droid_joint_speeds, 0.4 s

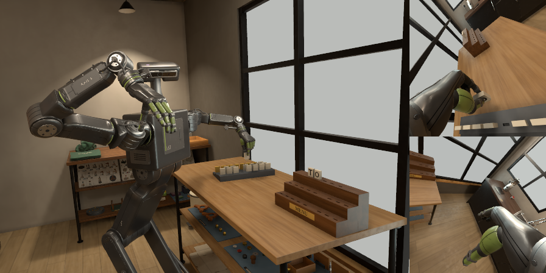R joints 45 111 -1 119 112 -86 27, 301 -386 467, 0 0 -100, 100 0 0, 96, tips 15 -12 123, 21 106 124, 4 106 125, -13 107 122, -28 104 102. L joints 89 117 -100 77 133 -72 -84, 205 636 170, 4 -4 -100, -83 55 -6, 0, tips 15 -36 124, 17 -57 125, 7 -44 65, -10 -41 58, -21 -40 53. Torso joints 456. Base. Camera 842 -1093 566, -47 87 -15, 88 47 -6

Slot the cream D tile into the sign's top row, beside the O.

[0.00, 0.00, 0.00, 0.00, 0.00, 0.00, 0.00, 0.00, 0.000, 0.000, 0.000, 0.000, 0.000, 0.000, 0.000, 0.000, 0.000, 0.000, 0.000, 0.000, 0.000, 0.000, 0.000, -0.42, -0.12, 0.52, 0.90, -0.54, 0.88, 1.61, 1.00, 0.003, 0.001, -0.001, 0.000, 0.000, 0.000, 0.000, -0.003, -0.005, -0.002, -0.002, -0.002, -0.001, -0.003, -0.005, 0.000, 0.000, 0.000, 0.000]
